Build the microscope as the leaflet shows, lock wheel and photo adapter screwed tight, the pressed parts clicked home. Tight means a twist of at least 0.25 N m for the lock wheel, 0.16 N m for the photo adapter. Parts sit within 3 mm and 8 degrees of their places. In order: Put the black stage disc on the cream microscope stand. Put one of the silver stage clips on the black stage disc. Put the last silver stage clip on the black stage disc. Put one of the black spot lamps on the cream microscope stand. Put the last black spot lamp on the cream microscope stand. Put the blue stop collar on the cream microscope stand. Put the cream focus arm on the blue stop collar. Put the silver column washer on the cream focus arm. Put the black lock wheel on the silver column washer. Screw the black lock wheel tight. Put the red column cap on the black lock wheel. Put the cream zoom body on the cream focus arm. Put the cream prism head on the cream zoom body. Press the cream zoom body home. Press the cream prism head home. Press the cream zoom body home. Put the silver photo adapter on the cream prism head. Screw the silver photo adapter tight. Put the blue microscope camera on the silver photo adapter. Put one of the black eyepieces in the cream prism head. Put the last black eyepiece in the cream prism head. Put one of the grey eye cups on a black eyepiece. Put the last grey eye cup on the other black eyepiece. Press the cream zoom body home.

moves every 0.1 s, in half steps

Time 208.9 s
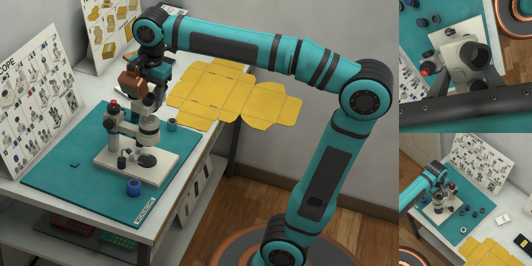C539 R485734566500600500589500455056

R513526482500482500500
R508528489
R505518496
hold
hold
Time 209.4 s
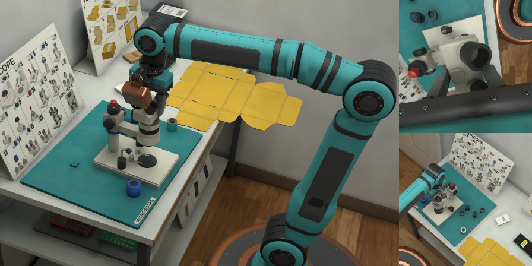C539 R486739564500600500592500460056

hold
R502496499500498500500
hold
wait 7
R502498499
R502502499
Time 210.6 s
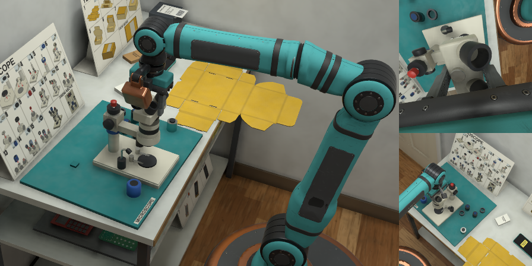C539 R486739564500600500592499461056

R502506499
R503508501
R503508501
R503506501
R502504499
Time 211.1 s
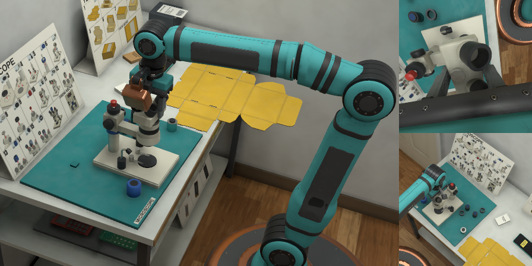C539 R486742564501600500592499461056

R502504499
R502504499
R502504499
R502504499
R502504499
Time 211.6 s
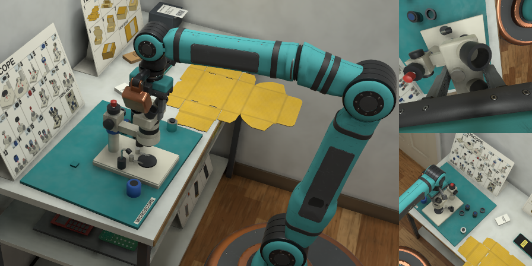C539 R486743564500600500592500461056

R502506499
R502508499
R502510499
R502514499
R502516499
R502518499
R502496499500500500500
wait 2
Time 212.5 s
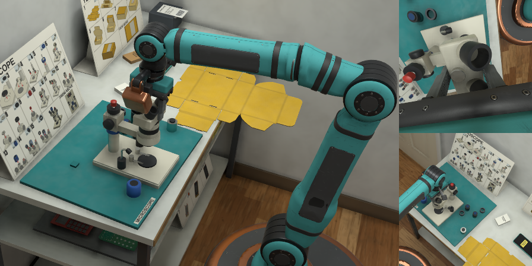C539 R486743564500600500592500461056

R502496499
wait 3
R502498499
R502500499
R502502499
R502504499
R502506499
R502508499
R500512500
R500514500
R500516500
R500518500
R500520500
R500522500
R500524500
R500528500
R500530500
R500496500
hold
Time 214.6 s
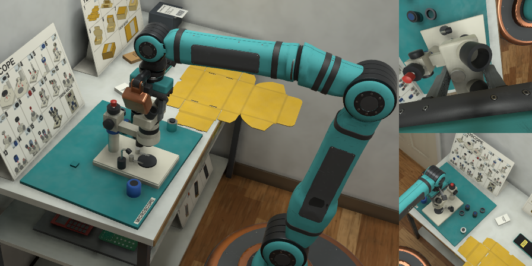C539 R486744564500600500592500461056

hold
hold
hold
hold
R502492499500500500500
R502490499
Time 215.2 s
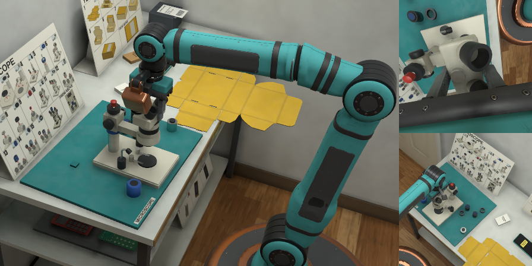C539 R485744564500600500592500461056

R502490499
hold
hold
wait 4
R502490499
R502486499
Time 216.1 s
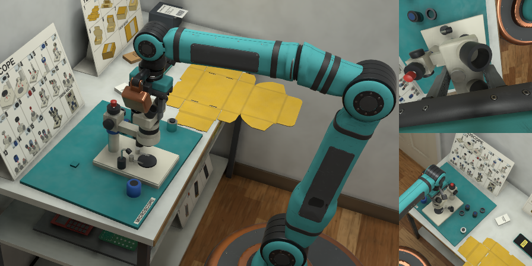C539 R485743564500600500592500461056

R502484499
R504486498
R504488498
hold
hold
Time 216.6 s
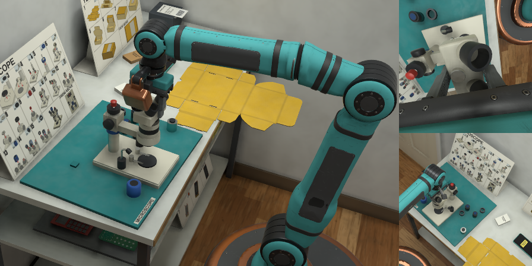C539 R486741564500600500592500461056

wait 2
R503498501
R502502499
R502504499
R502504499
R502504499
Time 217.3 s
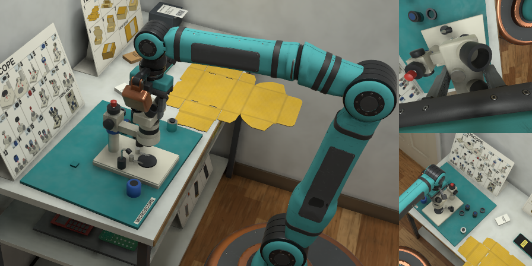C539 R486742564500600500592500461056

hold
R502502499
hold
R502500499
R502500499
